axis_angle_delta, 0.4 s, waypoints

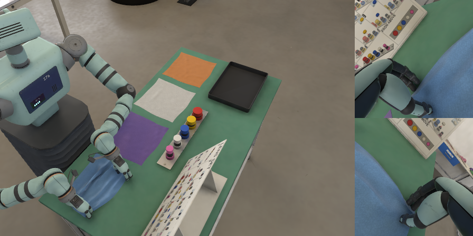R 463 -246 13, 0 0 -100, 99 -10 0, 17, tips 12 18 105, 18 48 106, 3 48 105. L 491 -42 13, 0 0 -100, -99 10 0, 37, tips 13 -5 105, 18 -58 105, 3 -51 106. Base. Camera 996 -443 1103, -33 56 -76, 86 50 0

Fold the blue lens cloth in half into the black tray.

right position: 0.1 0.0 -0.1; rotation: -0.49 -0.85 -0.19 0.1; gripper: 0.4; thumb: 0.0 0.4 -0.1; index: 0.0 -0.9 -0.1; middle: 0.0 -0.9 -0.1
left position: -0.1 0.0 -0.3; rotation: 0.20 0.97 0.14 0.3; gripper: 3.3; thumb: 0.0 0.0 0.0; index: 0.0 0.8 0.0; middle: 0.0 0.1 0.0
base: 0.0 0.0 0.0
